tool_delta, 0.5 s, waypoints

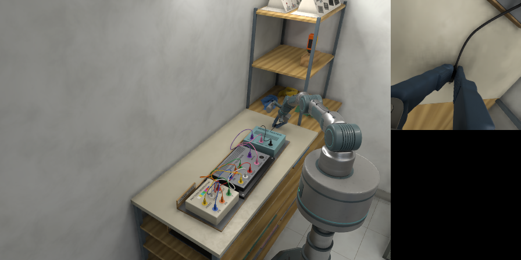R 560 1312 2038, -25 93 28, -80 -36 48, 8. Base. Camera 1325, -1 55 83, 100 2 0

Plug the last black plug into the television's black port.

R501508477500501501499 B500500500
